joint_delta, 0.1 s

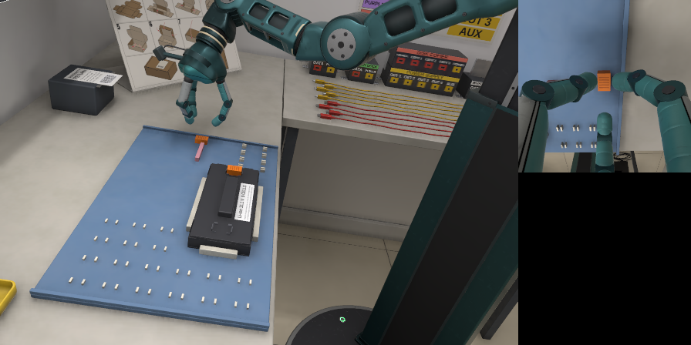R joints 74 46 52 42 -93 93, 311 -503 893, 5 -5 -100, -96 -29 -4, 37, tips 0 -18 153, 16 9 152, -38 22 152. Torso joints 699. Base. Camera 769 194 1296, -59 -60 -54, -77 62 14

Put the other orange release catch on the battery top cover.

R500501472500516478500t500500500i500500500m500500500 B500500500
